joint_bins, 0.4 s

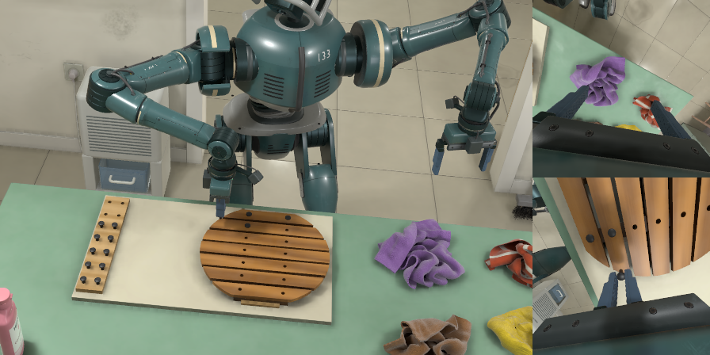R joints 107 58 -114 125 -87 78 -12, 367 -229 873, -1 0 -100, 97 -25 -1, 14. L joints -30 129 32 100 122 -80 28, 438 338 1018, 0 0 -100, 0 100 0, 110. Torso joints 324. Base. Camera 1766 -457 2218, -73 18 -66, 18 98 6

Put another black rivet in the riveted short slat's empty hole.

121 61 137 99 139 118 163 16 128 128 128 128 128 127 128 255 127 128 128 128
